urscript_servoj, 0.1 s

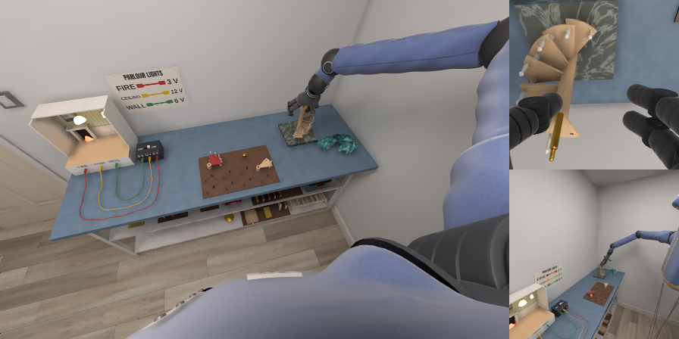R joints 96 54 -120 91 -44 -14 41, 914 -477 243, 45 -2 -89, 11 99 3, 64, tips 0 -44 176, 15 42 178, -15 42 178. Torso joints 926. Base. Head -14 54. Camera 126 -28 931, 56 -14 -82, -25 -97 0
servoj([1.6788, 0.9453, -2.0976, 1.5859, -0.7666, -0.2407, 0.7134])
rq_move(148)
set_thumb([0.000, -0.044, 0.176])
set_index([0.015, 0.042, 0.178])
set_middle([-0.015, 0.042, 0.178])
set_torso([0.926])
set_base([0.000, 0.000, 0.0000])
set_head([-0.2511, 0.9483])

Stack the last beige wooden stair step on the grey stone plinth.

servoj([1.6211, 0.8818, -2.0751, 1.6841, -0.8508, -0.4279, 1.0233])
set_index([0.015, 0.043, 0.178])
set_torso([0.931])
set_base([0.000, 0.000, 0.0001])
